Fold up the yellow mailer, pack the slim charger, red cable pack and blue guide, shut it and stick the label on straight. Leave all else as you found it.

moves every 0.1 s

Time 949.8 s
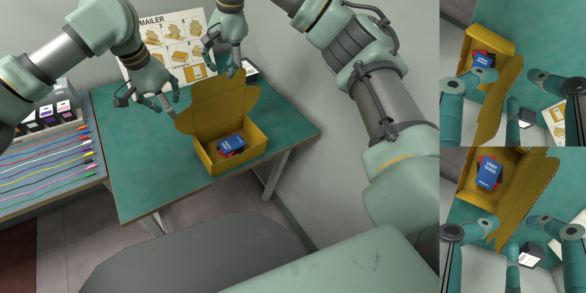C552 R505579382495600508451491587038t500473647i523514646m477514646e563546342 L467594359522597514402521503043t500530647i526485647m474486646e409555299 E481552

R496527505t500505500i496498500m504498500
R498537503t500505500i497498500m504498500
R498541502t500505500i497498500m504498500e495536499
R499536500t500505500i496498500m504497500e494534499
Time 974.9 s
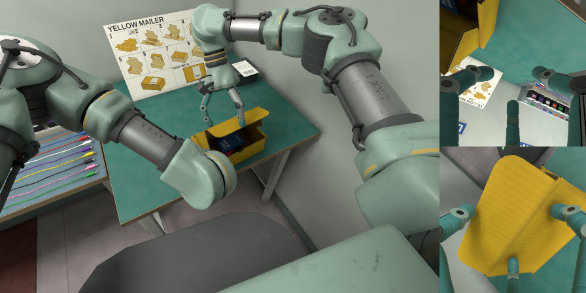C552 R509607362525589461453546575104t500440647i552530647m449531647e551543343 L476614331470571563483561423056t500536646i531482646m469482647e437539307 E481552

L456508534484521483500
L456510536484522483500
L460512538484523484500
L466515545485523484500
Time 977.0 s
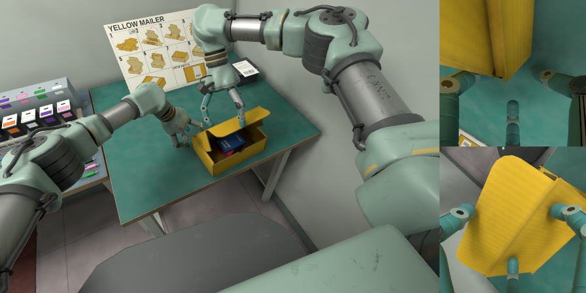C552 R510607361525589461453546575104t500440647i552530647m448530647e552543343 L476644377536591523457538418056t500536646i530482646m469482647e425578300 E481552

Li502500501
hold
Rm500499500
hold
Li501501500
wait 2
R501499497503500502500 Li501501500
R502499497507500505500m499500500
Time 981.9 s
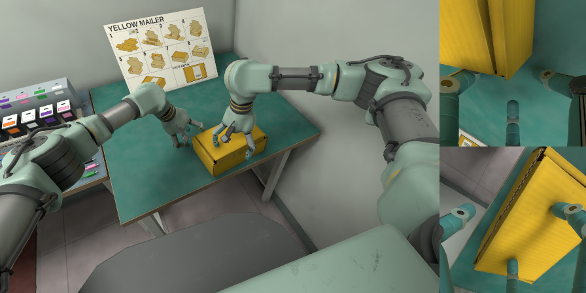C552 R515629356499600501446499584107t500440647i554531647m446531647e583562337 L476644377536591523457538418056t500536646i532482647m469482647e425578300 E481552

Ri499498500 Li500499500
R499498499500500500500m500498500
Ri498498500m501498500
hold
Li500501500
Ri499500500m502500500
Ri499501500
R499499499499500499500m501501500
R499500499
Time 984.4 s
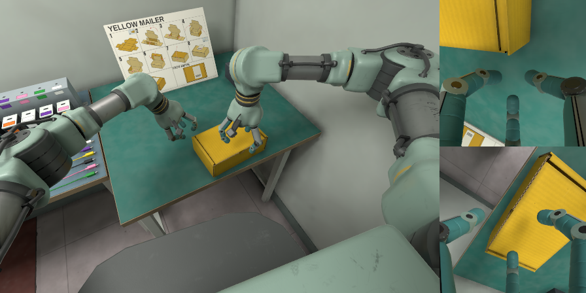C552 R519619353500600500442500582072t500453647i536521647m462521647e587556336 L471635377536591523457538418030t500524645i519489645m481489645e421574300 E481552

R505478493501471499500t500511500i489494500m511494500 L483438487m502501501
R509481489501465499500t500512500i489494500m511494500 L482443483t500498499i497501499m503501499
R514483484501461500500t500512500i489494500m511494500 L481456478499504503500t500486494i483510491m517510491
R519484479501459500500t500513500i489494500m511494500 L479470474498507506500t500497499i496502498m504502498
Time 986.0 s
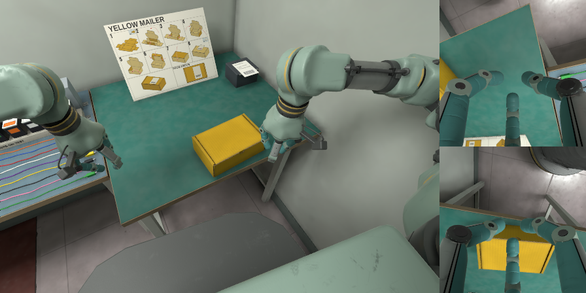C552 R538610334499600503401499485024t500480647i517510647m483510647e608555324 L429610321510599507420512441028t500522646i519489647m481489647e375549270 E481552

L452497423497511509500
L459498434498509507500
L465499444498507506500
L469499450498506505500
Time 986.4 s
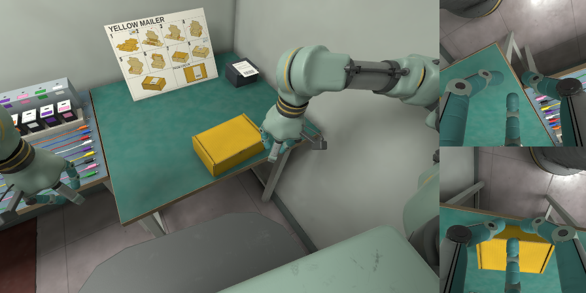C552 R538610335499600504401500485024t500480647i517510647m483510647e608555325 L416610301502600505414504448028t500522646i519489647m481489647e365547251 E481552

R500499500 L475499460498505504500
L482498470
L490499481499502502500
hold
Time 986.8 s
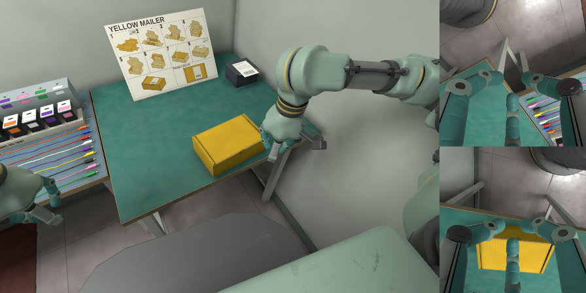C552 R538610335499600503401500485024t500480647i517510647m483510647e608555325 L410610292500600504412501452028t500522646i519489647m481489647e361547240 E481552

L499499496
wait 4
L501499500
hold
hold
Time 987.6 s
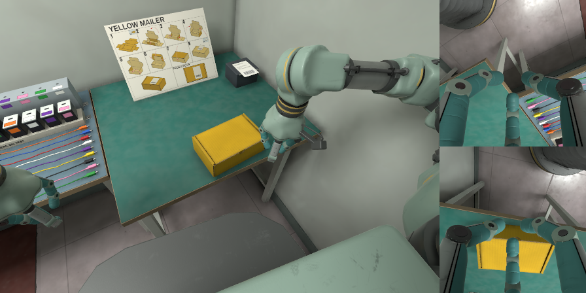C552 R538610335499600504401500485024t500480647i517510647m483510647e608555325 L410610291499600503412501452028t500522646i519489647m481489647e361547240 E481552

hold
hold
B500500503
B499499510
B498497522
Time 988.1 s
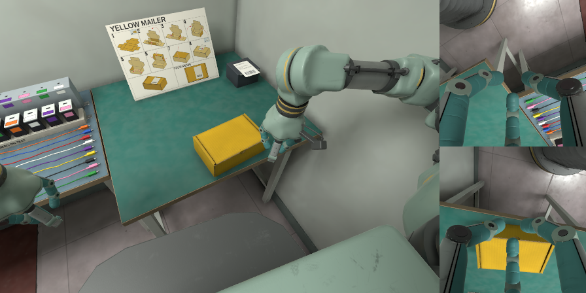C552 R538610335499600503401500485024t500480647i517510647m483510647e608555324 L410610291499600503412501452028t500522646i519489647m481489647e361547240 E481552

B497495535
B497494546
B496492556
B496491564
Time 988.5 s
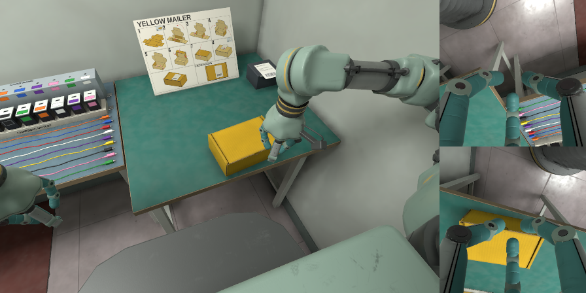C552 R538610335499600504401500485024t500480647i517510647m483510647e608555325 L410610291499600503412501452028t500522646i519489647m481489647e361547240 E481552

B495490572
B495490577
B495489581
B495489583
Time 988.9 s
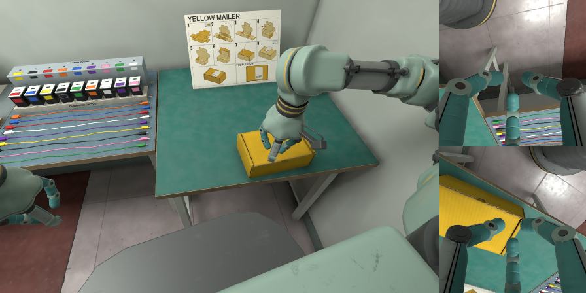C552 R538610335499600503401500485024t500480647i517510647m483510647e608555325 L410610291499600503412501452028t500522646i519489647m481489647e361547240 E481552

B495489583
B494489581
B495490577
B495491571
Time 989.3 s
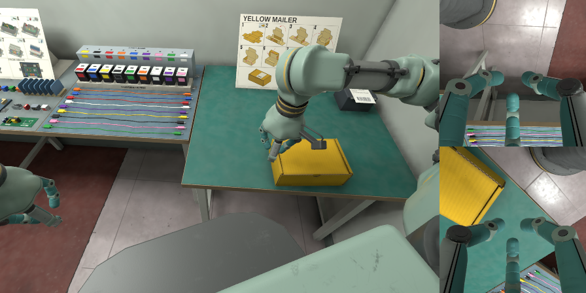C552 R538610335499600503401500485024t500480647i517510647m483510647e608555325 L410610291499600503412501452028t500522646i519489647m481489647e361547240 E481552

B496491563
B496492554
B497494544
B498496533
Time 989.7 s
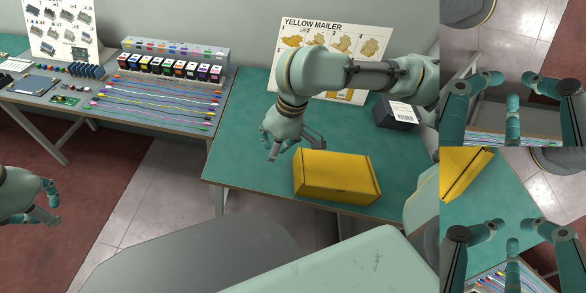C552 R538610335499600503401500485024t500480647i517510647m483510647e608555325 L410610292499600503412501452028t500522646i519489647m481489647e361547240 E481552

B499497521
B499499510
hold
hold
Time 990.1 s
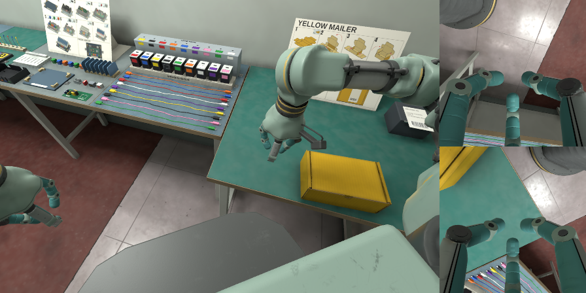C552 R538610335499600503401500485024t500480647i517510647m483510647e608555325 L410610291499600503412501452028t500522646i519489647m481489647e361547240 E481552

hold
hold
E498500
E483495
E454487
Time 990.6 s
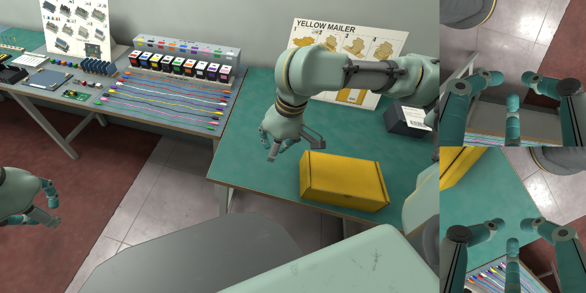C552 R536610335499600503401500483024t500480647i517510647m483510647e607555326 L409610290499600503413501451028t500522646i519489647m481489647e361547238 E481551

E419476
E387467
E367461
E363460
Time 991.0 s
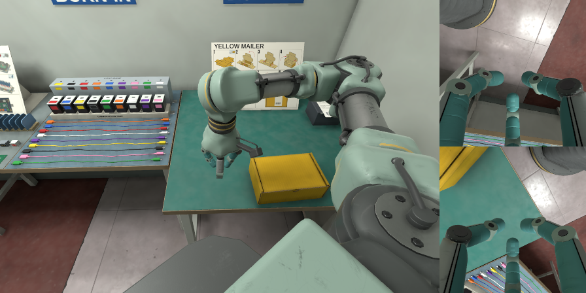C545 R494612339498600503415500447024t500480647i517510647m483510647e563557357 L394612249498600503438501421028t500522646i519489647m481489647e369549182 E458545

E375463
E402471
E438482
hold
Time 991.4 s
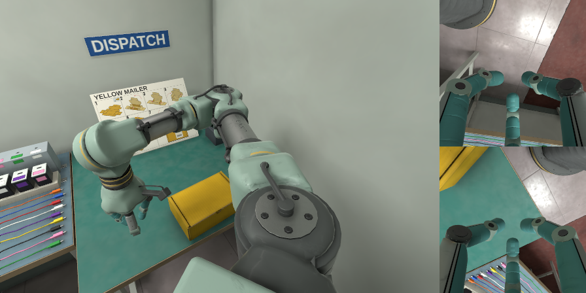C537 R447615323497600502447500415024t500480647i517510647m483510647e501560369 L396615198497600501479501402028t500522646i519489647m481489647e403552127 E432537

hold
hold
hold
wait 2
R511503521507496500500
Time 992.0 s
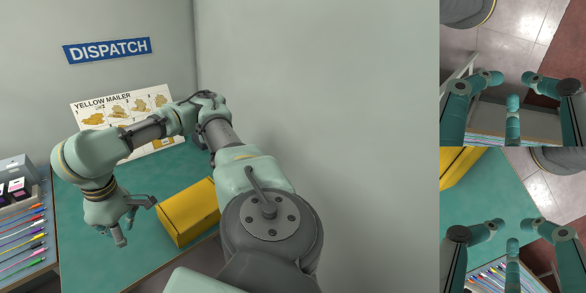C537 R443615320497600501451500413024t500480647i517510647m483510647e495561369 L398615193497600501483501401028t500522646i519489647m481489647e408552123 E430537

R521507542514491500500
R531511560521488501500
R535512567523486501500
R536512569524486501500
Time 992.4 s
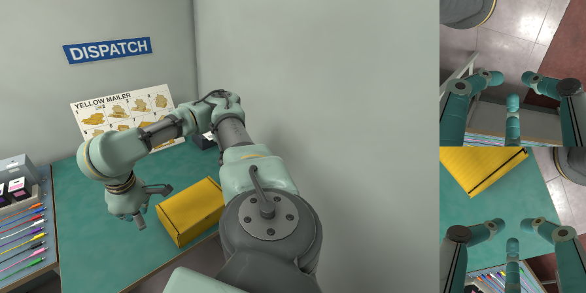C537 R450618336495598518460515409024t500480647i517510647m483510647e506561371 L398615193497600501483501401028t500522646i519489647m481489647e408552122 E430537

R536512570524486500500
R535512569524486500500
R535513569525486500500
R535512569525485500500
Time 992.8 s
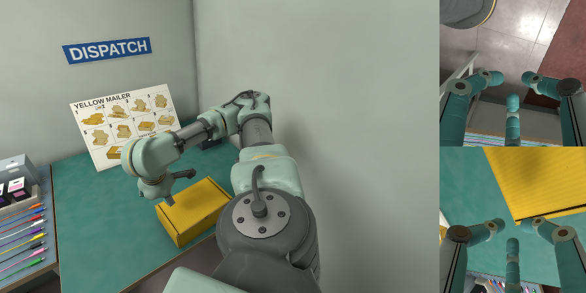C537 R460623358490591541474537411024t500480647i517510647m483510647e525561371 L398615193497600501483501401028t500522646i519489647m481489647e408552122 E430537

R536512570525485500500
R536512570525485501500
R536512570525485501500
R535512570525485501500
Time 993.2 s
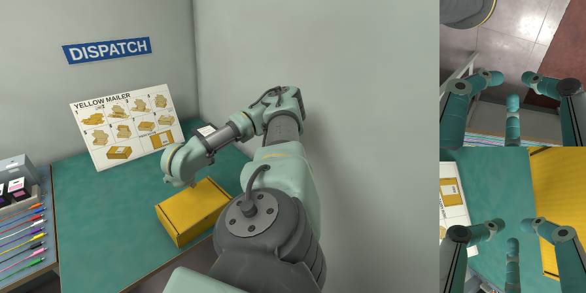C537 R471627381482577561486560421024t500480647i517510647m483510647e543557368 L397615193497600501483501401028t500522646i519489647m481489647e407552122 E430537

R535512570524485501500
R535513570524485501500
R536513570524485500500
R536513569524485500500e510498496
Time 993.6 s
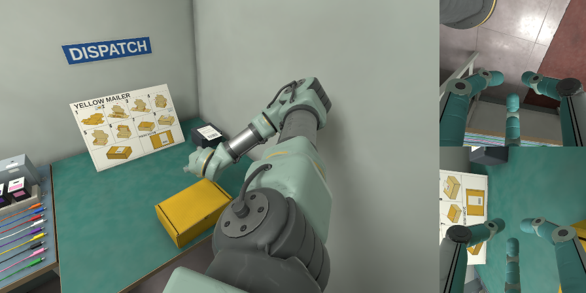C537 R481631404470559575497578438024t500480647i517510647m483510647e553551364 L397615193497600501483501401028t500522646i519489647m481489647e407552123 E430537

R536514569524485500500e504504499
R535514570524485501500
R535514570524485501500
R534513568524485500500
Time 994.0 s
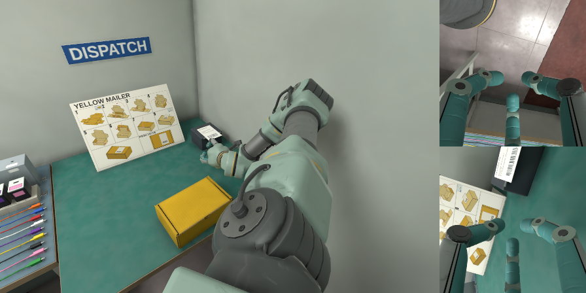C537 R492635427458538582504592460024t500480647i517510647m483510647e552553364 L397615193497600501483501401028t500522646i519489647m481489647e407552123 E430537

R533513565523486500500
R527510555519487500500
R521507543515490500500
R512503527510493500500
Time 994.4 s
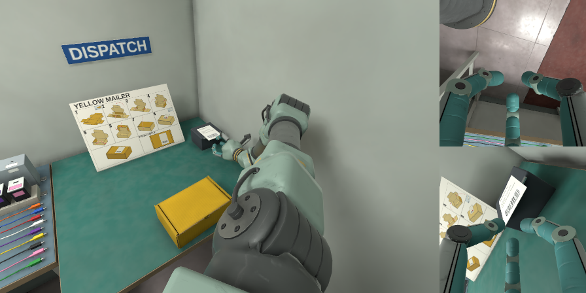C537 R501639446446520582509598482024t500480647i517510647m483510647e543564367 L397615193497600501483501401028t500522646i519489647m481489647e407552122 E430537

hold
hold
hold
hold
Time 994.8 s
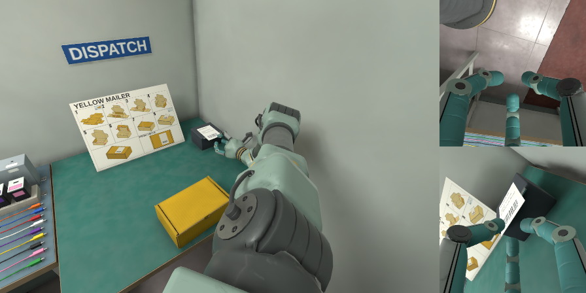C537 R502639449444516581509599487024t500480647i517510647m483510647e540568367 L397615193497600501483501401028t500522646i519489647m481489647e407552122 E430537

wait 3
R500498499
hold
hold
R499498501
R497499503
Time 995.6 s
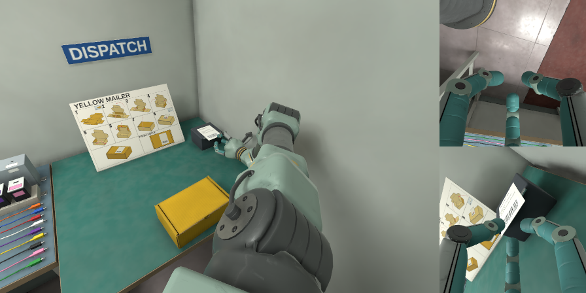C537 R502639450444516581509599487024t500480647i517510647m483510647e540568367 L397615193497600501483501401028t500522646i519489647m481489647e407552122 E430537

R495500506
R493501509
R491501512
R489501515
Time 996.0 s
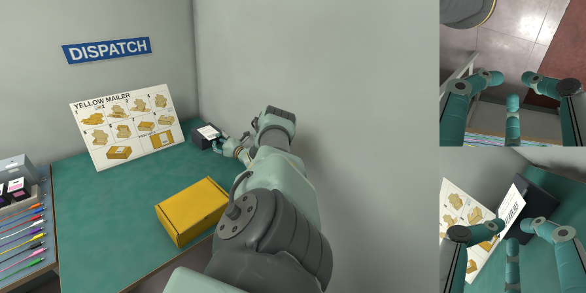C537 R500640453444516581509599487024t500480647i517510647m483510647e538570368 L397615193497600501483501401028t500522646i519489647m481489647e407552122 E430537

R489501517
R488501516
R492500511
hold
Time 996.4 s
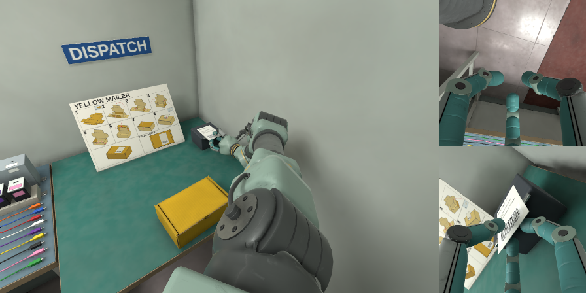C537 R496641458444516581509599487024t500480647i517510647m483510647e534574368 L397615193497600501483501401028t500522646i519489647m481489647e407552122 E430537

hold
hold
hold
Rt500506500i496497500m505497500
hold
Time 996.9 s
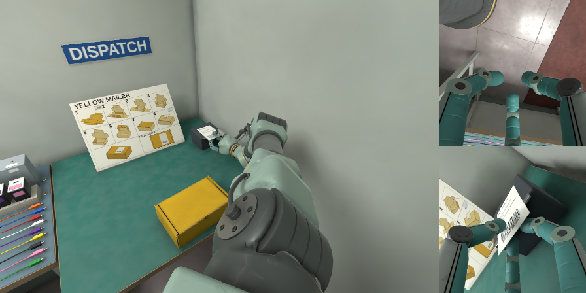C537 R496641458444516581509599487019t500483647i516509647m485509647e533575368 L397615193497600501483501401028t500522646i519489647m481489647e407552122 E430537

Rt500506500i496497500m506497500
Rt500506500i495497500m506497500
Rt500506500i495498500m506497500
Rt500506500i495497500m506497500
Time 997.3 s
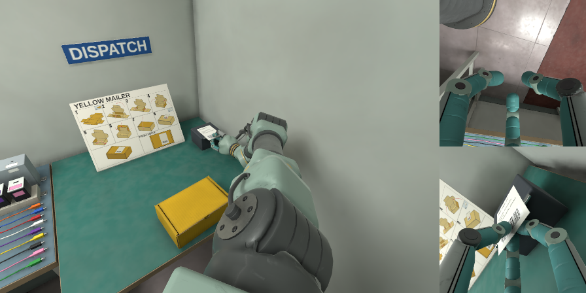C537 R496641458444516581509599487005t500490647i510506647m491505648e533575368 L397615193497600501483501401028t500522646i519489647m481489647e407552122 E430537

Rt500506500i495497500m506496499
Rt500501499i495497500
Rt500503498i498498499
Rt500508496i494496496m508495495
